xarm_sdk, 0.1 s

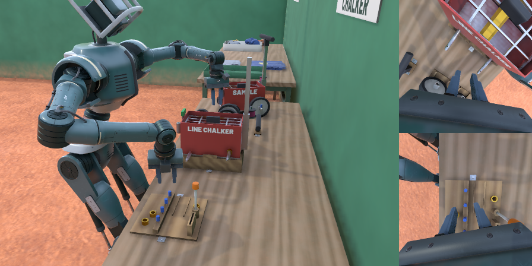R 374 -262 872, -9 29 -95, 95 32 1, 38. L 422 325 972, 5 -9 -100, -87 -50 0, 24. Base. Camera 734 -1207 1459, -23 89 -38, 97 25 0
right.set_servo_cartesian([374.2, -262.2, 871.9, 179.5, -17.4, 108.8])
right.set_gripper_position(297)
left.set_servo_cartesian([422.3, 325.5, 971.7, 180.0, -5.7, -60.2])
left.set_gripper_position(185)
base.move(0.0, 0.0, 0.0)

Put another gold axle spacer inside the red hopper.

right.set_servo_cartesian([361.4, -280.4, 864.7, 179.5, -21.5, 124.8])
left.set_servo_cartesian([422.4, 325.6, 971.4, 180.0, -5.6, -60.3])
